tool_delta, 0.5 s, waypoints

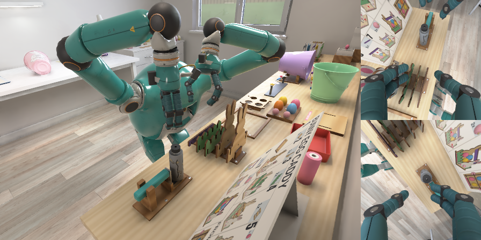R -35 262 462, 0 100 0, 30 0 -95, 44, tips 0 -33 145, 12 28 146, -12 28 146. L 63 272 604, -20 86 -46, -90 3 44, 52, tips 0 36 145, 12 -33 146, -12 -33 146. Base. Camera 1261, -1 50 87, 100 3 0

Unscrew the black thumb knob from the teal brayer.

R513519535499501545496t500505500i500501500m500501500 L500500500500500500508t500503500i500495500m500495500 B500500500
